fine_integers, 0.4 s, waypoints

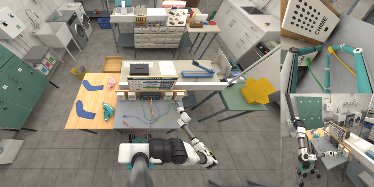R 543 -459 888, 84 9 -54, -54 -6 -84, 30, tips 0 -21 199, 19 11 200, -19 11 200. Base. Head 0 60. Camera 39 -12 2019, 50 0 -87, 0 -100 -1
54297,-45863,88780,-16858,15155,-8267,2983,0,-2114,19934,1872,1059,19982,-1850,1054,19994,0,0,0,-17,10515

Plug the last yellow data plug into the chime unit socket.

55476,-45819,86629,-16745,15329,-8344,2998,0,-2119,19931,1889,1057,19978,-1859,1061,19989,0,54,0,-15,10516
